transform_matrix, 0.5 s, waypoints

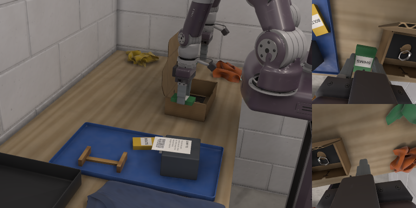R 349 -422 948, 0 0 -100, -2 -100 0, 0. L 345 -21 917, 0 2 -100, -7 -100 -2, 49. Base. Camera 115 1182 1476, 24 -87 -44, -95 -29 6
right matrix: 1.000 -0.024 -0.001 0.349 -0.024 -1.000 -0.005 -0.422 -0.001 0.005 -1.000 0.948; gripper: 0.000
left matrix: 0.998 -0.066 0.001 0.345 -0.066 -0.998 0.020 -0.021 0.000 -0.020 -1.000 0.917; gripper: 0.049
base: 0.000 0.000 0.000

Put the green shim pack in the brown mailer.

right matrix: 1.000 -0.024 -0.001 0.349 -0.024 -1.000 -0.006 -0.422 -0.001 0.006 -1.000 0.948
left matrix: 1.000 -0.025 0.003 0.355 -0.025 -1.000 0.008 -0.228 0.003 -0.008 -1.000 0.916; gripper: 0.044
